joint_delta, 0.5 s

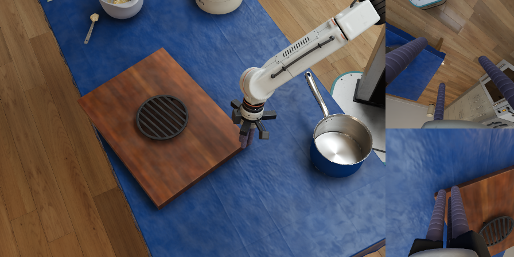R joints 127 -5 -43 88 75 -56 43, 680 -502 81, 29 -3 -96, 96 -2 29, 14. L joints 143 38 63 94 89 120 -172, 548 173 362, 1 0 -100, 0 100 0, 116. Torso joints 691. Camera 1387 -353 1431, -45 -21 -87, -33 94 -5

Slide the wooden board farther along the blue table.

R503569445521554596433500 L500499500499500500499500
